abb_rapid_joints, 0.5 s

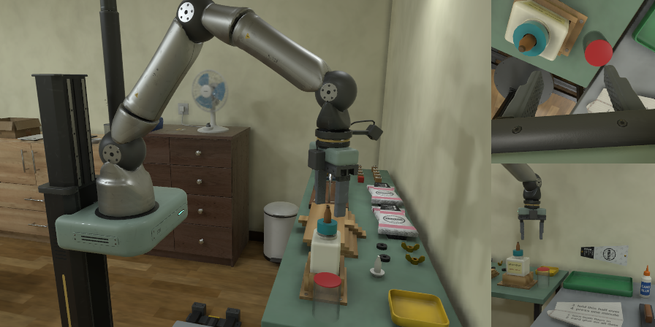R joints -4 30 -20 94 11 59 129, 570 -102 218, 0 0 -100, 52 -85 0, 67. Torso joints 514. Camera 577 -810 466, -24 94 -23, 97 25 0
MoveAbsJ [-3.8,29.8,-19.9,93.5,11.4,58.7,128.7], vmax, fine, tool0;
g_MoveTo 66.5;
Set_torso [513.9];

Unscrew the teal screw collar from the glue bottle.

MoveAbsJ [-18.4,32.6,-30.6,98.3,19.6,54.3,167.6], vmax, fine, tool0;
